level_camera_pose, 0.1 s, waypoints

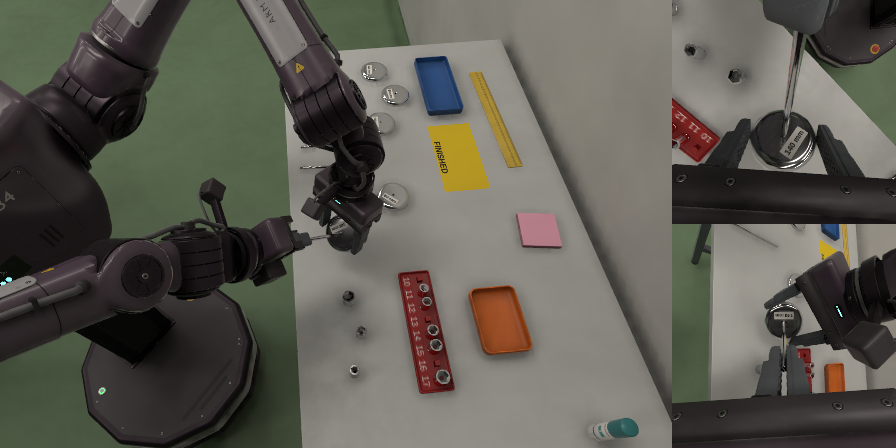R -60 583 310, 50 71 50, 76 -64 13, 5. L 3 668 373, -11 99 -11, -70 0 71, 69. Camera 1623, -1 86 51, 100 1 0
R485646328550571550576436513005 L501667343489599489430500571069

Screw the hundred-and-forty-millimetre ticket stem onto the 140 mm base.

R485646328550571549587458473000 L501667343489599489430500571059
